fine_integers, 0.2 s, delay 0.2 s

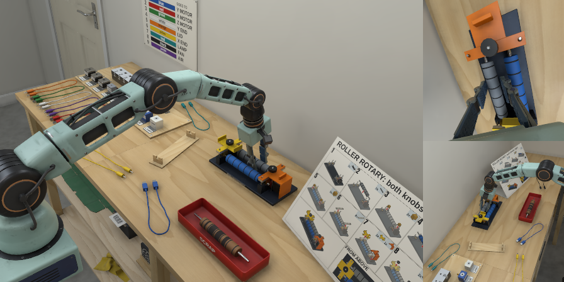R 777 11 52, 24 0 -97, -97 -2 -24, 37. Base. Camera -72 -739 888, 54 63 -56, 77 -64 2
77692,1146,5189,-21141,20707,-2526,3668,0,0,0

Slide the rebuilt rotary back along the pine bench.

76200,1036,10364,-21144,20709,-2532,6965,18,2,1
